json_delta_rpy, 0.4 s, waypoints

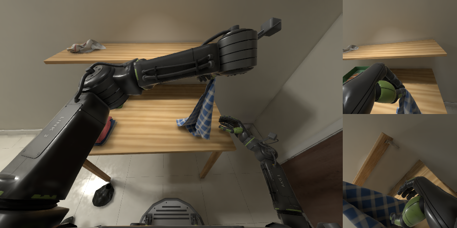R 490 -270 138, 34 94 2, 94 -34 0, 47, tips 15 16 124, 21 78 125, 4 78 125, -12 78 122, -28 80 109. L 504 -152 399, 42 -35 -84, -85 -47 -24, 0, tips 15 -41 125, 17 -51 125, 4 -45 125, -13 -47 122, -27 -49 110. Base. Head 0 46. Camera 103 -3 605, 70 0 -72, 0 -100 0

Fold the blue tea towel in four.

{"right": {"position": {"x": 0.0, "y": 0.1, "z": -0.1}, "thumb": {"thumb_x": 0.2, "thumb_y": -0.4, "thumb_z": -0.1}, "index": {"index_x": 0.0, "index_y": 0.1, "index_z": 0.0}, "middle": {"middle_x": 0.0, "middle_y": 0.1, "middle_z": 0.0}, "ring": {"ring_x": 0.0, "ring_y": 0.1, "ring_z": 0.0}, "little": {"little_x": -0.4, "little_y": -0.7, "little_z": 0.5}}, "left": {"position": {"x": -0.2, "y": -0.9, "z": -2.8}, "rotation": {"roll": 0.7, "pitch": 0.5, "yaw": 5.7}, "thumb": {"thumb_x": 3.0, "thumb_y": -24.7, "thumb_z": -10.9}, "index": {"index_x": 2.3, "index_y": 14.2, "index_z": -5.1}, "middle": {"middle_x": 0.4, "middle_y": 5.7, "middle_z": -2.7}, "ring": {"ring_x": 0.0, "ring_y": -0.5, "ring_z": -0.1}, "little": {"little_x": 0.2, "little_y": -0.8, "little_z": 0.0}}}
